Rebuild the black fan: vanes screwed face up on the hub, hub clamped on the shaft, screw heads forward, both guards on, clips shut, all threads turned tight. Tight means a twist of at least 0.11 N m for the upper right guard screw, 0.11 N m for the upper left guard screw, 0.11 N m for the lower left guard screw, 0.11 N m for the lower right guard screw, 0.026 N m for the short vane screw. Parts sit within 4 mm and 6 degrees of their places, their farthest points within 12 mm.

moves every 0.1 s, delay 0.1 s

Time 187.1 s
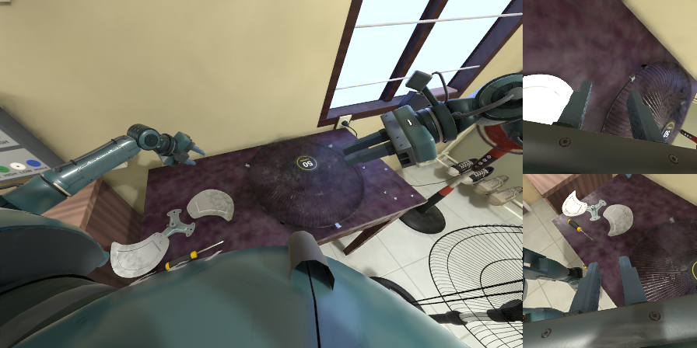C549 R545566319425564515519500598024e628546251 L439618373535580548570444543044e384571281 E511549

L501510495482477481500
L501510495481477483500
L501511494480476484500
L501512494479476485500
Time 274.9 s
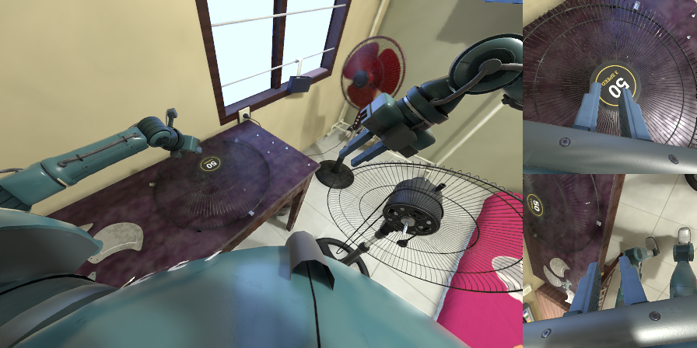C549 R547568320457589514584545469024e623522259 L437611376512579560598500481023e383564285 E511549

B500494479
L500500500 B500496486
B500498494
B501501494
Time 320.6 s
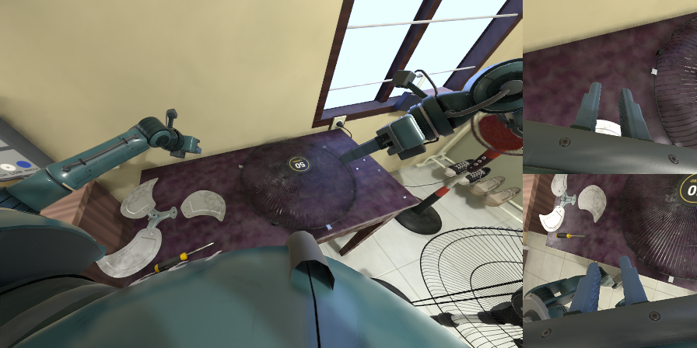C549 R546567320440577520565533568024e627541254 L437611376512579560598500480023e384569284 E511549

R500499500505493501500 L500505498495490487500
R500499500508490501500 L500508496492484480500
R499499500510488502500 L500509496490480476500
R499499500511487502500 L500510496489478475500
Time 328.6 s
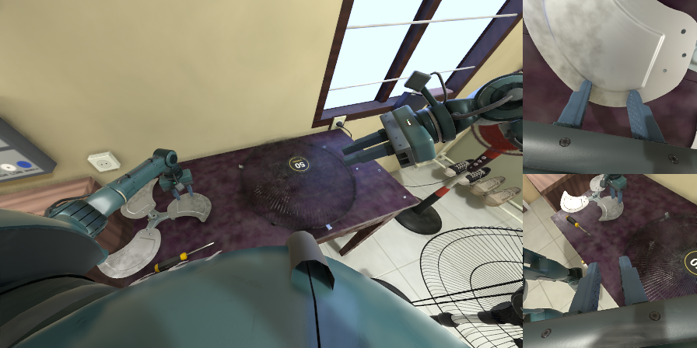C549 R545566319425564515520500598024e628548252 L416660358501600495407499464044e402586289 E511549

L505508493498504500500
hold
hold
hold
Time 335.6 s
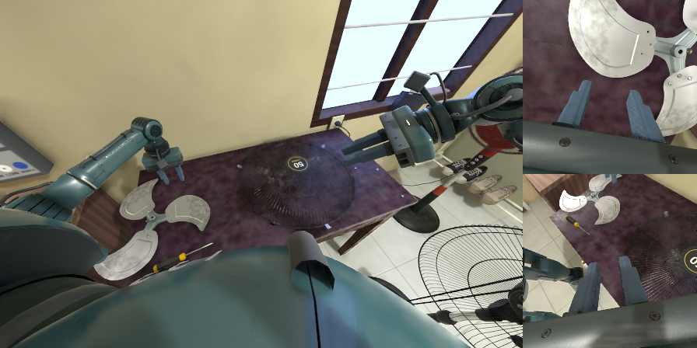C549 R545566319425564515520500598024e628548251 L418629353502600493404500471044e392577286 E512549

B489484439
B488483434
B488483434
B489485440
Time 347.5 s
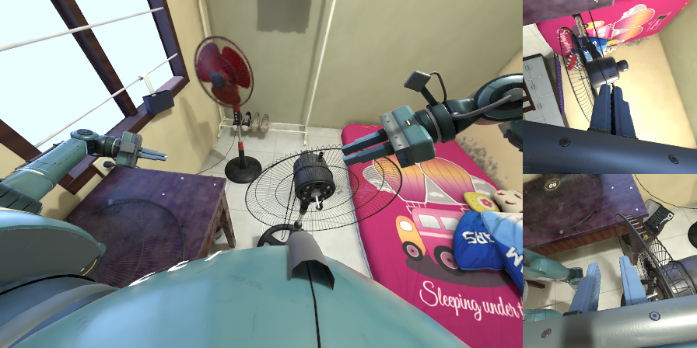C549 R545566320425564515520500598024e628548251 L414609364588545515511450586002e385568286 E511549

B500500501
B497499507
B491498519
B485497533
B480495545
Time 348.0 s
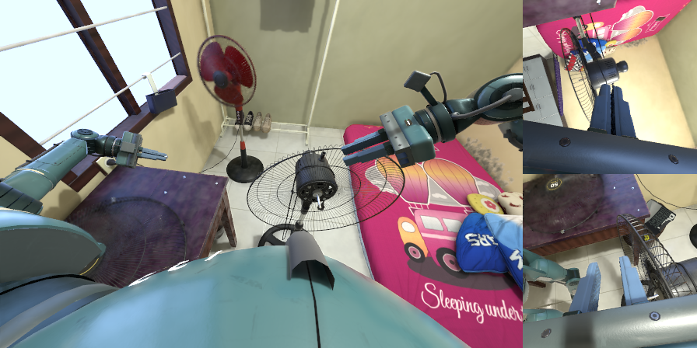C549 R545566319425564515520500598024e628548251 L414609364588545514512450586002e385568285 E511549

B475493556
B471492565
B468491572
B466491576
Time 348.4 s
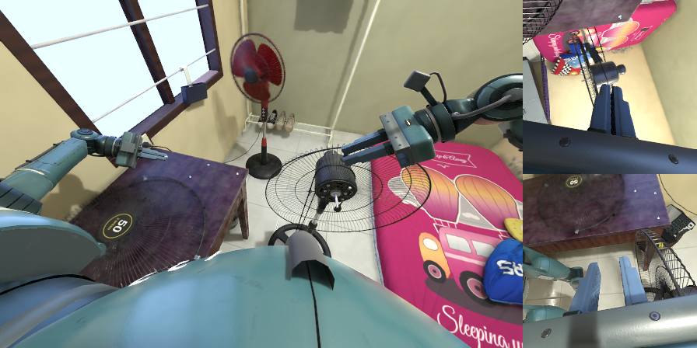C549 R545566319425564515520500598024e627548253 L414609364588545515512450586002e383568281 E511549

B466491578
B467491576
B468491571
B471492564
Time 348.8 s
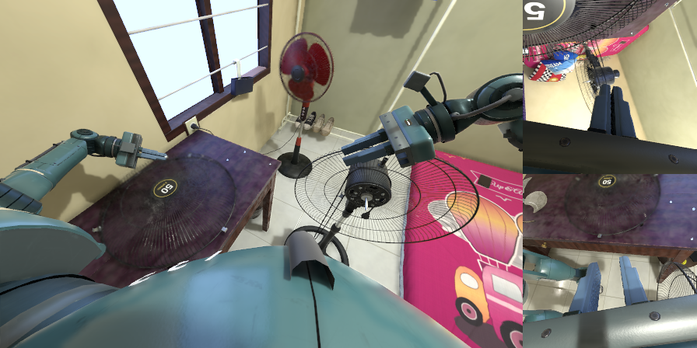C549 R545566320425564515520500598024e628548252 L414609364588545515511450586002e385568286 E511549

B475493556
B480495545
B486496533
B492498519
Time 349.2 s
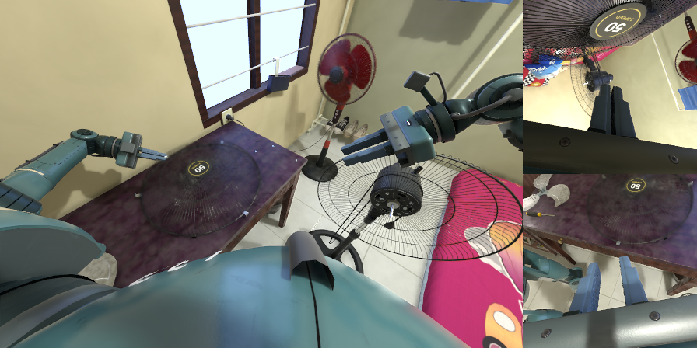C549 R545566320425564515520500598024e628548252 L414609364588545515511450586002e385568286 E511549

B497499508
B500501505
B501503511
B500504520
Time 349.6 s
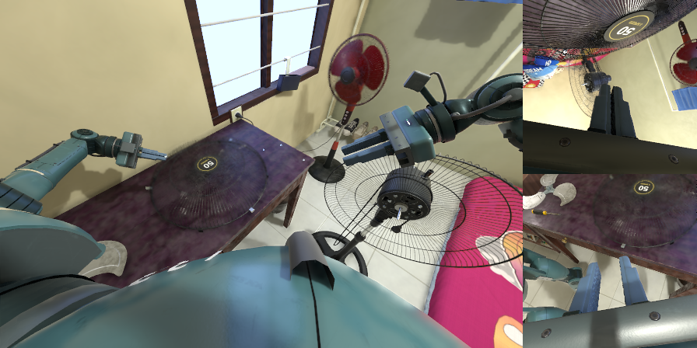C549 R545566320425564515520500598024e628548252 L414609364588545515512450586002e385568286 E511549

B500506528
B500507535
B500508542
B500509549
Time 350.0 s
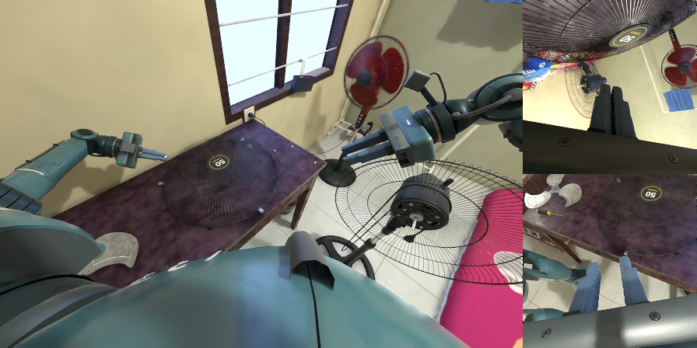C549 R545566320425564515520500598024e628548252 L414609364588546515512450586002e385568286 E511549

B500511555
B500512560
B500513565
B500513570
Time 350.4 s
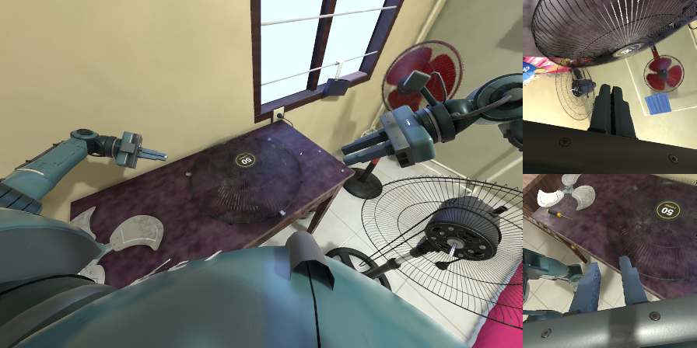C549 R545566319425564515520500598024e628548251 L414609364588546515512450586002e385568285 E511549

B499514574
B499515578
B500516581
B500516583
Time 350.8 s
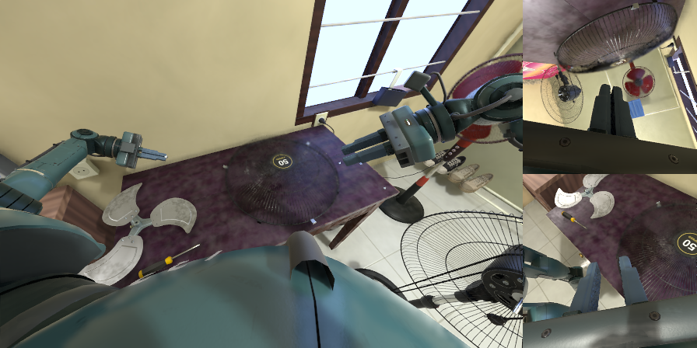C549 R545566320425564515520500598024e628548252 L414609364588545515512450586002e385568285 E511549

B500517585
B499517585
B499517587
B499516587
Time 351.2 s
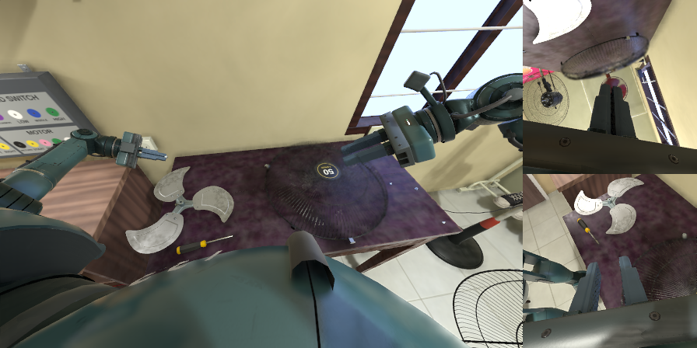C549 R545566319425564515520500598024e628548251 L414609364588545515512450586002e385568285 E511549

B500516586
B500516583
B500516580
B500516578
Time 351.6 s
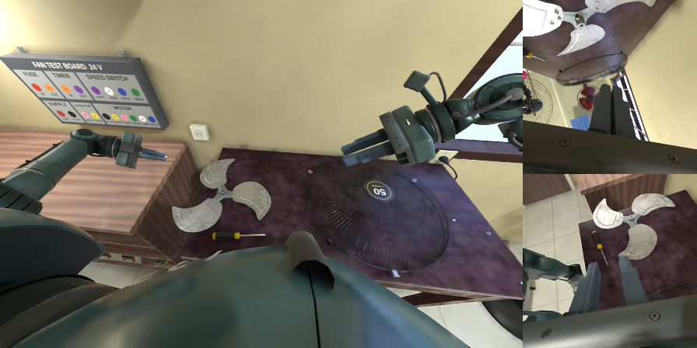C549 R545566319425564515520500598024e628548251 L414609364588545515511450586002e385568285 E511549

B500515575
B499514570
B499512565
B500511560
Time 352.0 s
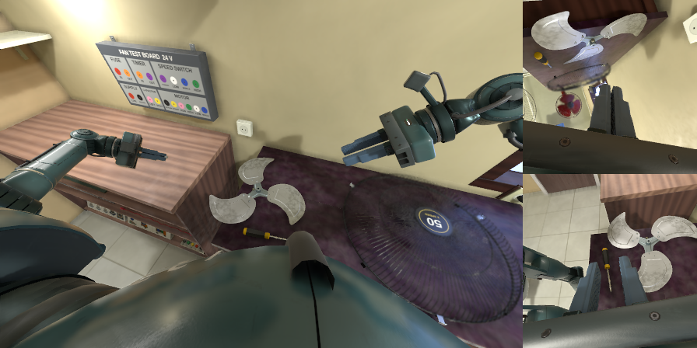C549 R545566319425564515520500598024e627548255 L414609364588545515511450586002e383568283 E511549

B500510555
B500510549
B500508542
B501507535
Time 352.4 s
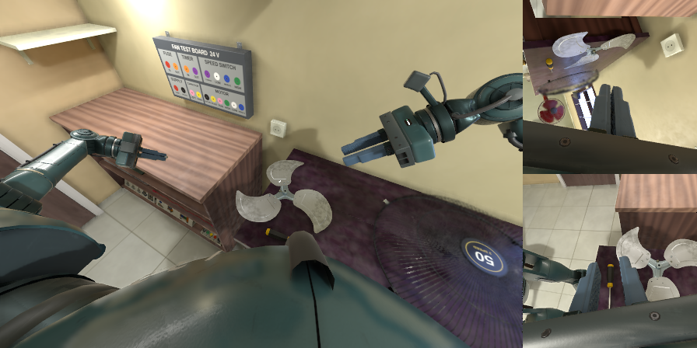C549 R545566319425564515520500598024e627548254 L414609364588545515511450586002e383568284 E511549

B500505528
B500504520
B500503513
B500501506
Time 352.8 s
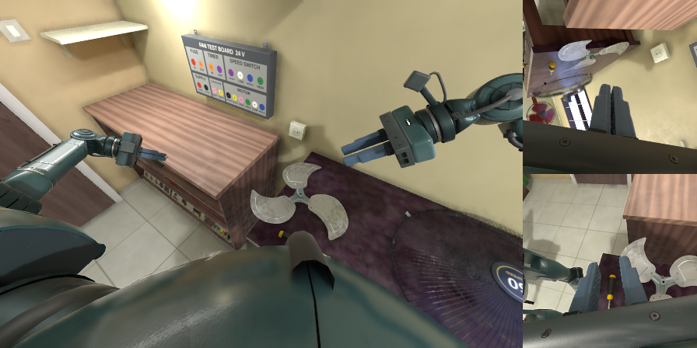C549 R545566319425564515520500598024e628548251 L414609364588545515512450586002e385568285 E511549

hold
hold
hold
hold
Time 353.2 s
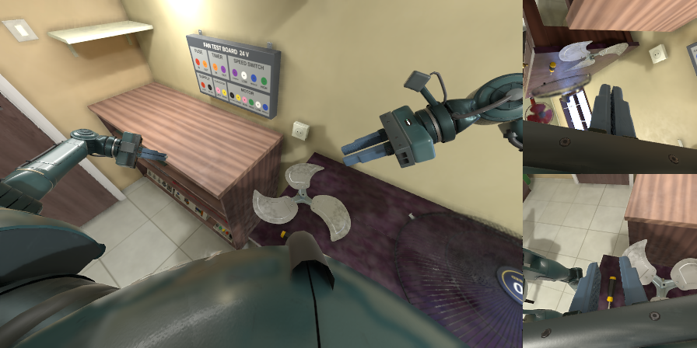C549 R545566320425564515520500598024e628548252 L414609364588545515512450586002e385568286 E511549

R491507507 L514500498
R481515515 L531500495499500499500
R469522523 L547500492495502496500
R463526529 L558499490490504492500
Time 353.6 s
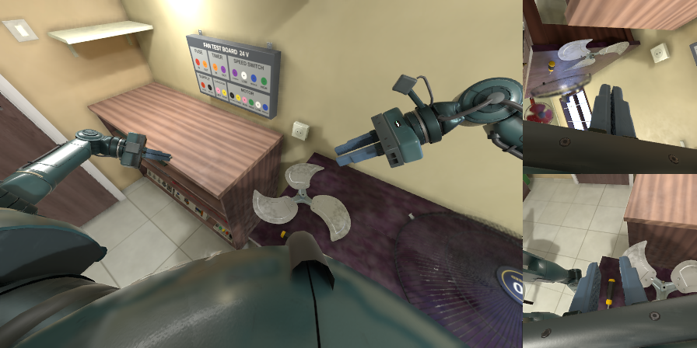C549 R541569323425564515520500598024e626550256 L420609363588545514511450586002e384568283 E511549

R460530531 L564498488487505490500e510512505
R460531531 L565497487486505489500e513513508
R459530531 L565496488485505488500e518516510
R459530531 L565497488485505488500e522519512
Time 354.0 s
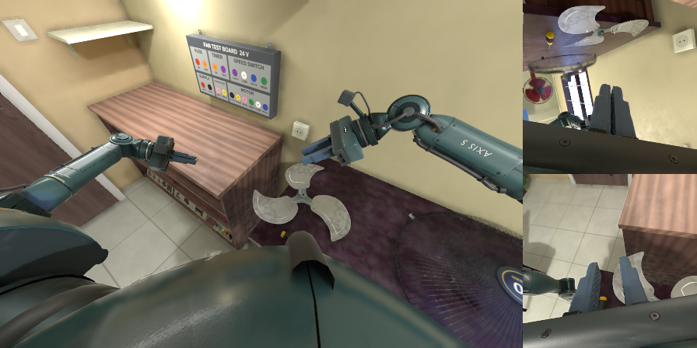C549 R525581335425564515519500598024e615556271 L446608358594535502511464593002e387573284 E511549

R459532528 L564497488485505489500e524519512
R459533523 L564497488485505489500e528520512
R465528515 L563496488485505489500e531520512
R474522508 L561497488486505489500e534520512
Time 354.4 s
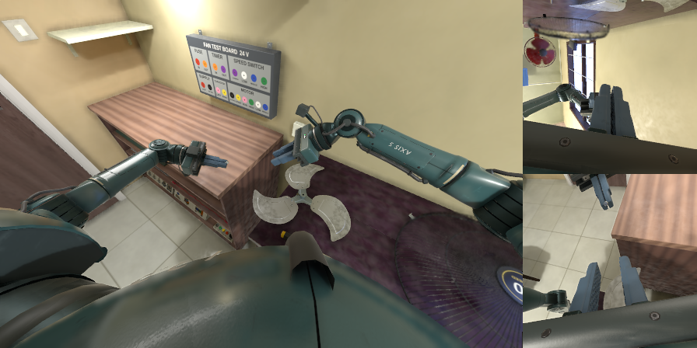C549 R507595346425564514519501598024e599562283 L473607353598518489514484598002e398582289 E511549

R486513503 L552497490488504490500e532517510
L539498493491503493500e525512507
L521499496495502496500
R500500500
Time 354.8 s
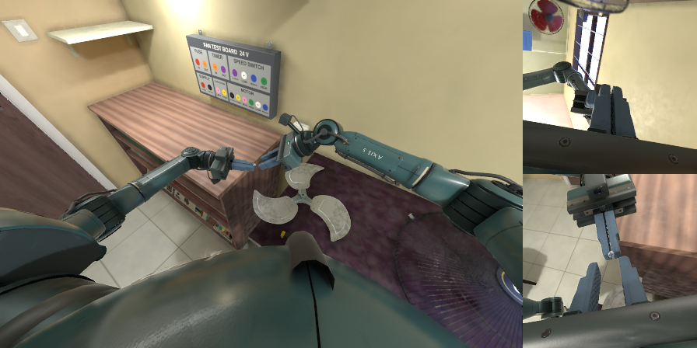C549 R500601349425564515520500598024e593565286 L495606349598501481519499598002e410589293 E511549

hold
hold
L500500500
hold
R500500500500500500491
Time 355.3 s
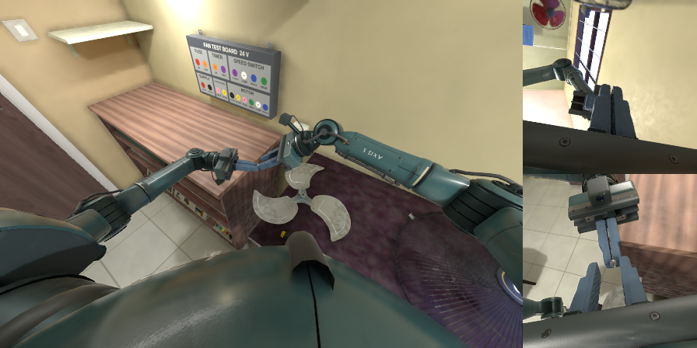C549 R500601349425564515520500598024e593565286 L497606349598500480520500598002e412589294 E511549

R498502501
R497505502
R496507503
R496507503
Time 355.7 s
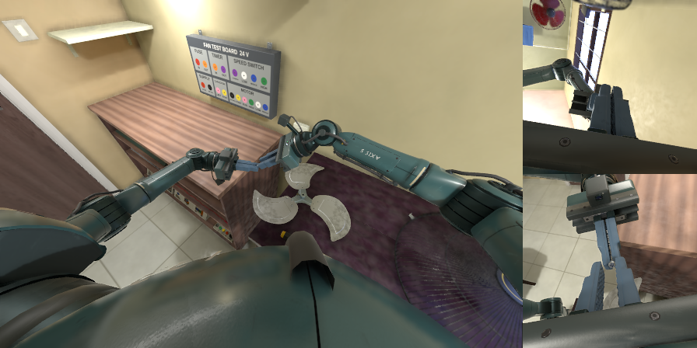C549 R499602349425564515520500598015e592565286 L497606349598500480520500598002e412589294 E511549

R497504502
hold
R500500500
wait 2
R499501500
R498502500
